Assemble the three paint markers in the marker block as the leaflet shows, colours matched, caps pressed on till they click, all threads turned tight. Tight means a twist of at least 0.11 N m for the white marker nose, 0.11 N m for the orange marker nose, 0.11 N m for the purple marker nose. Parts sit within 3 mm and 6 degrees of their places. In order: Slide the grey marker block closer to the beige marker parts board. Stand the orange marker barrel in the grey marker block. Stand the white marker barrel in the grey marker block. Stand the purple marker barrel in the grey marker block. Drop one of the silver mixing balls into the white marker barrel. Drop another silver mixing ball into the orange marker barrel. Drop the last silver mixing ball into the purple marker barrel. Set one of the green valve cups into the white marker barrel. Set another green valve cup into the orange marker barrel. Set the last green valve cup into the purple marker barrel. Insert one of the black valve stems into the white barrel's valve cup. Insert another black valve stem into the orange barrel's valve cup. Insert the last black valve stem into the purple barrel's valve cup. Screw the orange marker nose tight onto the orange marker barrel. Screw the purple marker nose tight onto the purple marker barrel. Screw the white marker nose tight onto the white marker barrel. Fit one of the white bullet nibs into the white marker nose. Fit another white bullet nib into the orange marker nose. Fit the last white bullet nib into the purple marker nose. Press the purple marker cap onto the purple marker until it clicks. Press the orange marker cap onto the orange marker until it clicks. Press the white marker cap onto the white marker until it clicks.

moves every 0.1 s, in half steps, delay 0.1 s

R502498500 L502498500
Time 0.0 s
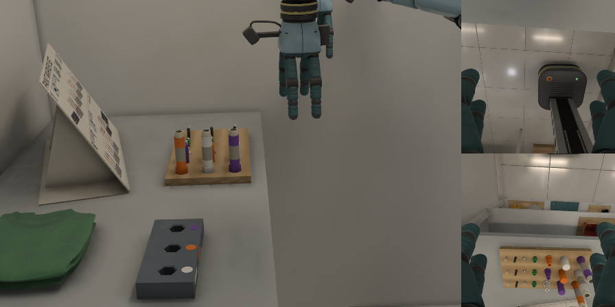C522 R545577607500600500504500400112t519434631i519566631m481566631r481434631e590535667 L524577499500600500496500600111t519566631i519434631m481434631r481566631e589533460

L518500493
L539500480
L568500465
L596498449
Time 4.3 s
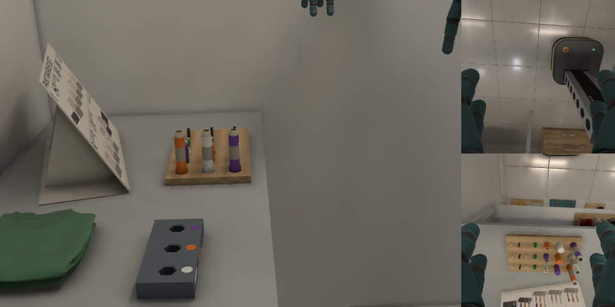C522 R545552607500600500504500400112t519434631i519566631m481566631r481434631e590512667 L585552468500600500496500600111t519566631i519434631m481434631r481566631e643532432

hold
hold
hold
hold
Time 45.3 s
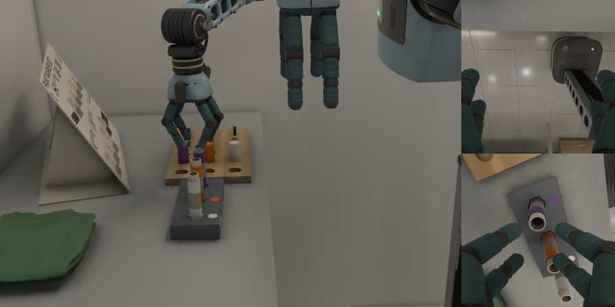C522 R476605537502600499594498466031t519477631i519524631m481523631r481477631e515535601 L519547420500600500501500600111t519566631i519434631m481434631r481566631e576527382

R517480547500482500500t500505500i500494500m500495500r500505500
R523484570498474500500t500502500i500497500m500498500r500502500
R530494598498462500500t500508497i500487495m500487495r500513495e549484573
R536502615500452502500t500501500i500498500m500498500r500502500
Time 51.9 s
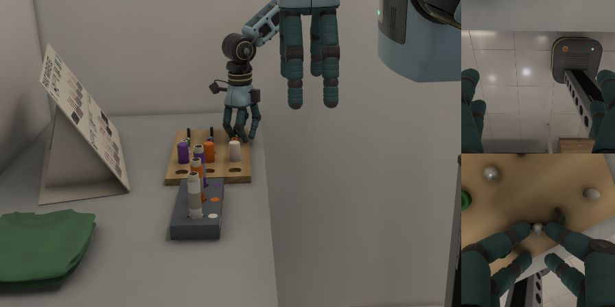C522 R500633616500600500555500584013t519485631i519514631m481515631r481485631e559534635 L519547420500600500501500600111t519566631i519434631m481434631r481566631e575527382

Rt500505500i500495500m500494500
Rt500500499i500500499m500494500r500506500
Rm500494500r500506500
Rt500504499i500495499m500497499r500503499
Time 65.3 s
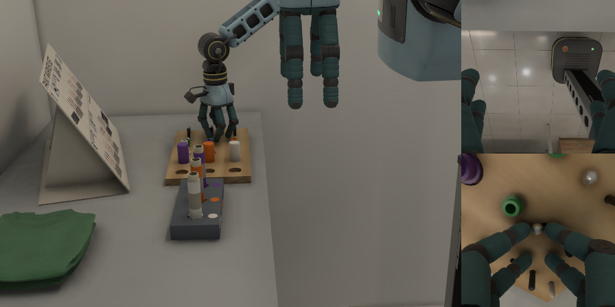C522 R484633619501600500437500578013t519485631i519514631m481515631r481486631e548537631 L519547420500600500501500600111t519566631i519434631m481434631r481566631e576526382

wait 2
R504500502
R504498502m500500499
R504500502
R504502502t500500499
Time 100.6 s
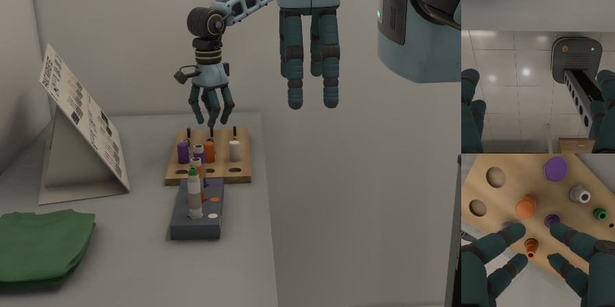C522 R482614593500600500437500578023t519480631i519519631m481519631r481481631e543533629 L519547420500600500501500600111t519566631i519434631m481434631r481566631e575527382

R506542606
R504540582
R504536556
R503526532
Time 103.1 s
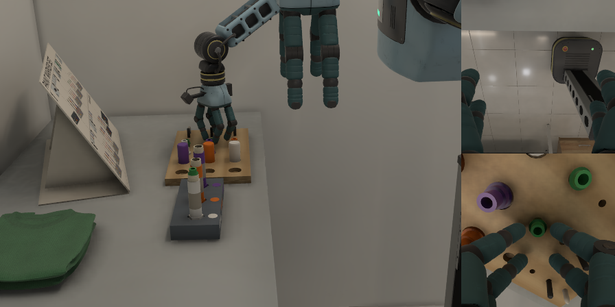C522 R483631611500600500437500578023t519480631i519519631m481519631r481481631e546537630 L519547420500600500501500600111t519566631i519434631m481434631r481566631e576526382

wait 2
Rt500504500i500495500m500495500r500505500
hold
Rt500504500i500495500r500505500
Rt500504500i500495500m500495500r500505500
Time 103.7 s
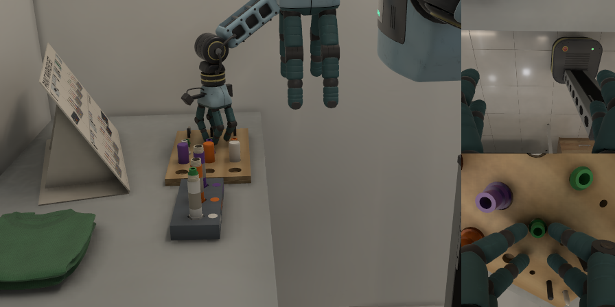C522 R483632611500600500437500578017t519483631i519516631m481517631r481484631e546537630 L519547420500600500501500600111t519566631i519434631m481434631r481566631e576526382

Rt500504500i500495500m500495500r500505500
Rt500504500i500495500r500505500
Rt500499500i500500499m500495500r500505500
Ri500500499m500495500r500505500
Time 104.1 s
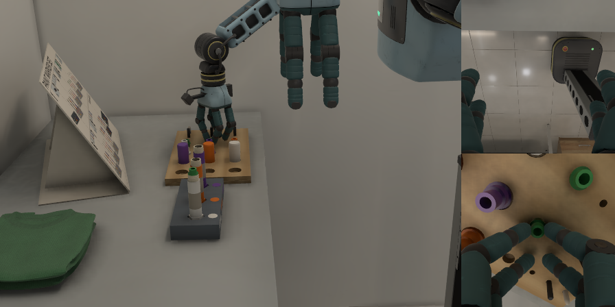C522 R483631611500600500437500578011t519486631i519513632m481511631r481489631e546537630 L519547420500600500501500600111t519566631i519434631m481434631r481566631e576526382

Rr500505500
Rm500495500r500504500
Rt500503499i500495498m500497498r500504498
Rt500507498i500490497m500492496r500508496
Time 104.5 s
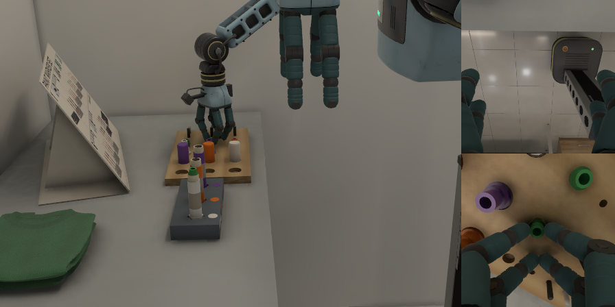C522 R483632611500600500437500578013t519485631i519514631m481508631r481493632e546537630 L519547420500600500501500600111t519566631i519434631m481434631r481566631e576526382

Rt500510496i500486494m500488493r500512493
Rt500509497i500487495m500488494
R502490500
R502474500
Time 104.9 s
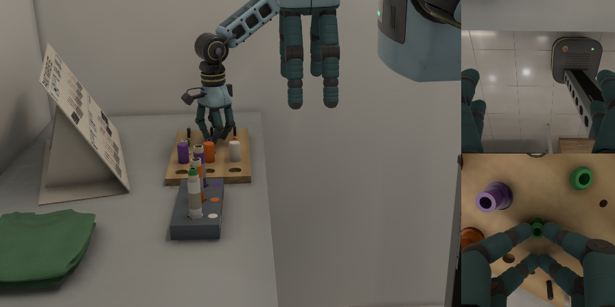C522 R483632611500600500437500578008t519487630i519512630m481506630r481495630e546537630 L519547420500600500501500600111t519566631i519434631m481434631r481566631e576526382

R502452498
R501434490
R501422472
R500418444
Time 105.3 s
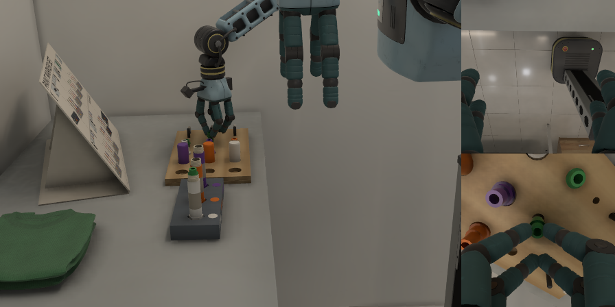C522 R483626611500600500437500578008t519487630i519512631m481506630r481495630e548535631 L519547420500600500501500600111t519566631i519434631m481434631r481566631e576526382

R500418418
R500426394e471480489
R498434380
R499442371
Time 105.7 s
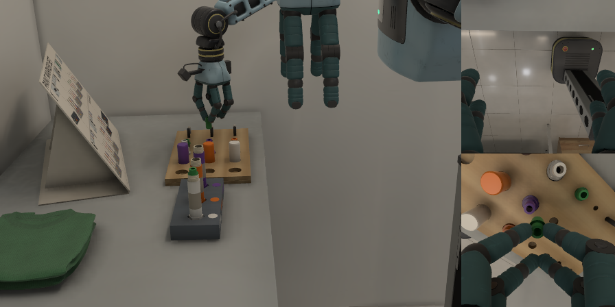C522 R483613600499600500437500578008t519487630i519512631m481506630r481495630e548532632 L519547420500600500501500600111t519566631i519434631m481434631r481566631e576526382

R499448367
R501454365
R499458363
R500464361
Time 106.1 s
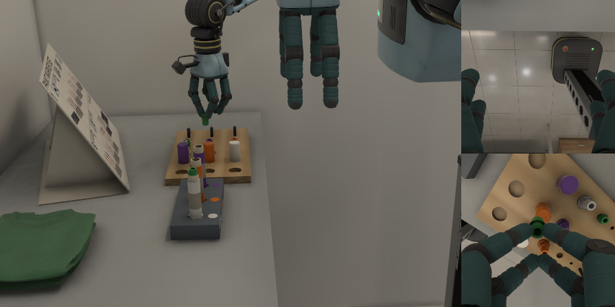C522 R482605579500600501437500578008t519487630i519512631m481506630r481495630e539530627 L519547420500600500501500600111t519566631i519434631m481434631r481566631e575526382

R498468361
R500472359e422494425
R500478359e423490417
R500482359
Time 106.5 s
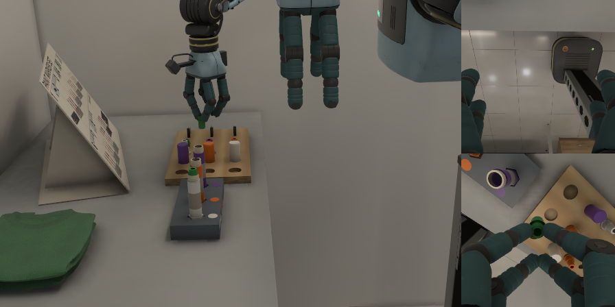C522 R482599557500600501437499578008t519487630i519512631m481506630r481495630e527530617 L519547420500600500501500600111t519566631i519434631m481434631r481566631e576526382

R501490367
R500498379
R500508403
R501516434
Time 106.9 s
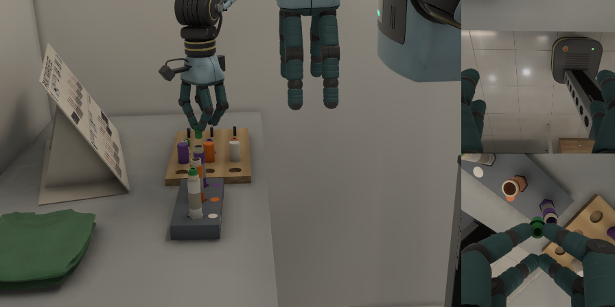C522 R481597536500600501437500578008t519487630i519512631m481506630r481495630e516529603 L519547420500600500501500600111t519566631i519434631m481434631r481566631e576526382

R502518462
hold
hold
hold
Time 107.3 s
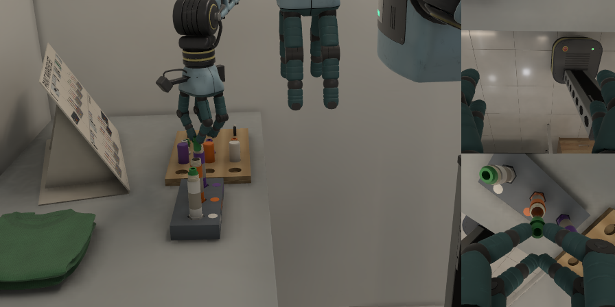C522 R481600527500600501437500578008t519487630i519512631m481506630r481495630e512531595 L519547420500600500501500600111t519566631i519434631m481434631r481566631e576526382

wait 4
R500500504
hold
hold
hold
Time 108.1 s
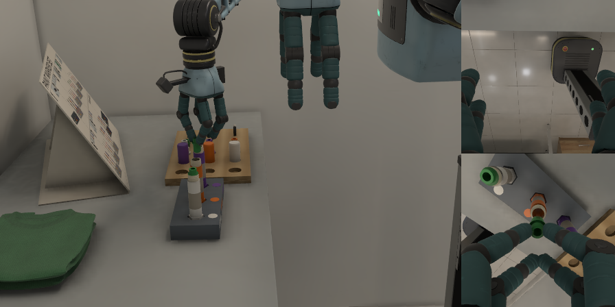C522 R481600527500600500437500578008t519487630i519512631m481506630r481495630e513531595 L519547420500600500501500600111t519566631i519434631m481434631r481566631e576526382

R500506500
R498514498
R498518498
R498518500
R500518500500500502500
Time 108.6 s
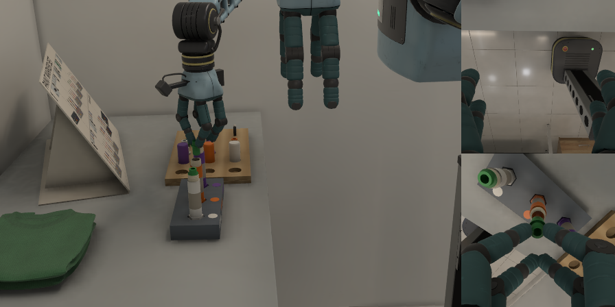C522 R481602526500600500437500578008t519487630i519512631m481506630r481495630e512532595 L519547420500600500501500600111t519566631i519434631m481434631r481566631e576526382

R500520502
R502524502
R502524502
R502520502
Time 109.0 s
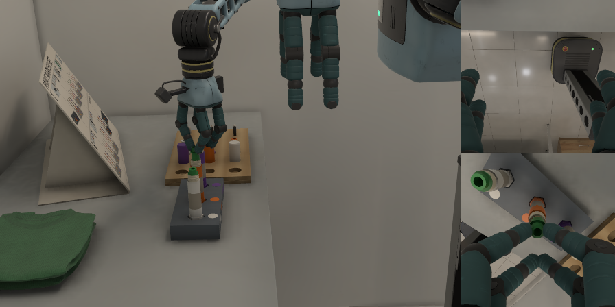C522 R480605526500600500437499578008t519487630i519512631m481506630r481495630e512533594 L519547420500600500501500600111t519566631i519434631m481434631r481566631e576526382

R502514502
R502508502
hold
hold
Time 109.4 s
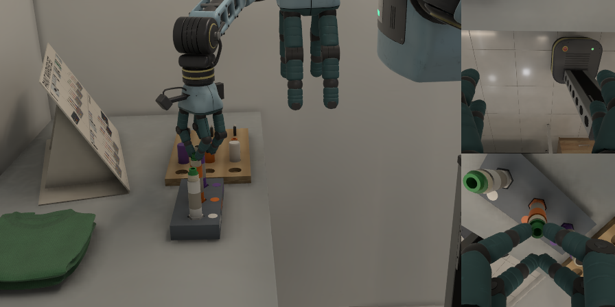C522 R480608526499600500437499578008t519487630i519512631m481506630r481495630e512534594 L519547420500600500501500600111t519566631i519434631m481434631r481566631e576526382

hold
Rt500505498i500490496m500492496r500508496
Rt500502500i500497499m500497499r500503499
Rt500499500i500501500m500501500r500499500
Rt500497500i500503500m500503500r500497500
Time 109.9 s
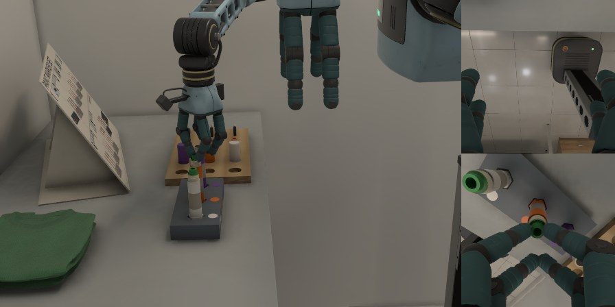C522 R480608526499600500437499578010t519487631i519512631m481507630r481494631e512534594 L519547420500600500501500600111t519566631i519434631m481434631r481566631e576526382

Rt500495500i500505500m500505500r500495500
Rt500492500i500508500m500511500r500489500
Rt500496500i500505500r500489500
Rt500499500
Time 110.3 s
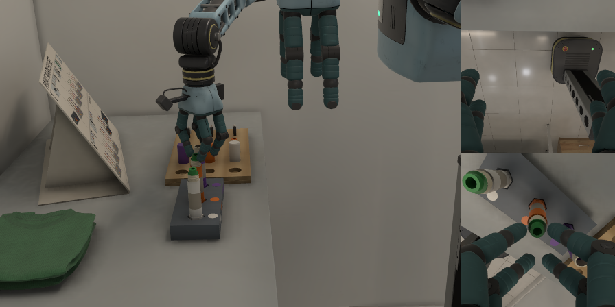C522 R480608526499600500437499578022t519480631i519518631m481514631r481487631e512534594 L519547420500600500501500600111t519566631i519434631m481434631r481566631e576526382

R502496502r500496500
R502484502
R502468504m500501500
R500460516
